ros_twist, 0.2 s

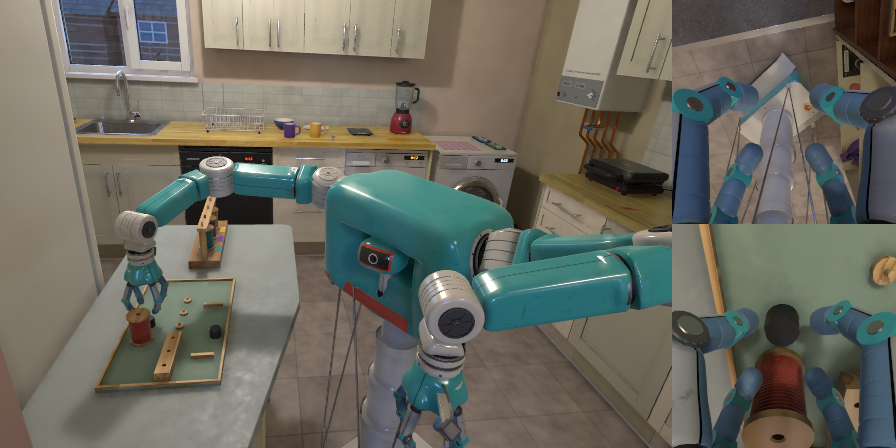R 536 -378 67, 0 0 -100, -22 98 0, 47, tips 0 -30 123, 31 0 123, 0 30 123, -31 0 123. L 387 366 200, 1 1 -100, 100 3 1, 48, tips 0 31 123, 30 0 123, 0 -30 123, -30 0 123. Base. Camera 783 601 703, -61 -69 -39, -76 64 5

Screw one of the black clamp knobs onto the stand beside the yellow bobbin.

right_twist: {linear: {x: 0.005, y: 0.002, z: -0.015}, angular: {x: 0.00, y: 0.01, z: -0.09}}
right_gripper: {position: 0.048}
right_thumb: {thumb_x: 0.000, thumb_y: 0.000, thumb_z: 0.000}
right_index: {index_x: 0.000, index_y: 0.000, index_z: 0.000}
right_middle: {middle_x: 0.000, middle_y: 0.000, middle_z: 0.000}
right_ring: {ring_x: 0.000, ring_y: 0.000, ring_z: 0.000}
left_twist: {linear: {x: 0.000, y: 0.000, z: 0.000}, angular: {x: 0.00, y: 0.00, z: 0.00}}
left_gripper: {position: 0.048}
left_thumb: {thumb_x: 0.000, thumb_y: 0.000, thumb_z: 0.000}
left_index: {index_x: 0.000, index_y: 0.000, index_z: 0.000}
left_middle: {middle_x: 0.000, middle_y: 0.000, middle_z: 0.000}
left_ring: {ring_x: 0.000, ring_y: 0.000, ring_z: 0.000}
cmd_vel: {linear: {x: 0.000, y: 0.000}, angular: {z: 0.00}}
